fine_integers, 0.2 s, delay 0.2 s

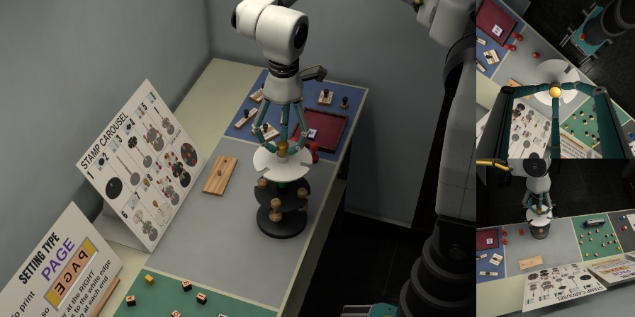R 398 -56 251, 0 0 -100, -21 98 0, 27, tips 0 -21 199, 18 9 199, -16 9 199. Base. Camera 74 830 1140, 31 -64 -70, -92 -40 -4
39816,-5561,25140,-3331,31232,-2,2682,0,-2089,19888,1803,926,19919,-1602,875,19883,0,0,0

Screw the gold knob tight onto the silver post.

39799,-5531,25283,-17795,25864,-52,2661,0,-2066,19877,1831,927,19914,-1589,880,19872,5,-5,-1
